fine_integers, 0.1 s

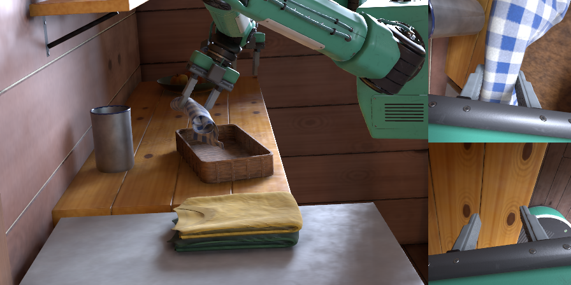R 553 -422 919, 9 2 -100, -81 -58 -9, 60. L 514 200 935, 45 27 -85, -73 -43 -53, 45. Base. Camera -13 1717 1261, 29 -92 -25, -96 -29 -6
55340,-42194,91900,-27359,14110,-1042,5960,51405,20049,93453,-22847,13008,-3688,4527,0,0,0

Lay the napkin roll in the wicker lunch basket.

55333,-42203,91904,-27356,14111,-1043,5960,51289,19963,92194,-22846,13007,-3689,3931,11,-2,2
